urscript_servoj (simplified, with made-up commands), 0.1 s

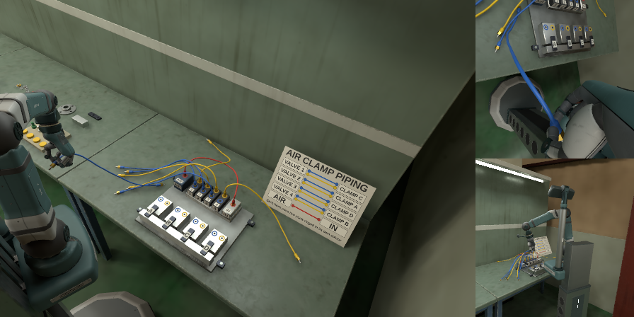R joints -68 3 116 83 108, 154 307 337, -58 10 -81, 54 -70 -47, 0, tips 18 35 105, 19 56 108, 6 45 63. Torso joints 700. Base. Camera 164 -644 1156, 48 53 -70, 79 -60 9
servoj([-1.1891, 0.0449, 2.0238, 1.4465, 1.8804])
rq_move(255)
set_thumb([0.018, 0.035, 0.105])
set_index([0.019, 0.056, 0.108])
set_middle([0.006, 0.045, 0.063])
set_torso([0.700])
set_base([0.000, 0.000, 0.0000])

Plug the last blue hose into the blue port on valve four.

servoj([-1.1943, -0.0224, 1.9390, 1.5263, 1.8587])
set_thumb([0.020, 0.054, 0.094])
set_index([0.023, 0.036, 0.094])
set_base([0.000, 0.000, 0.0003])
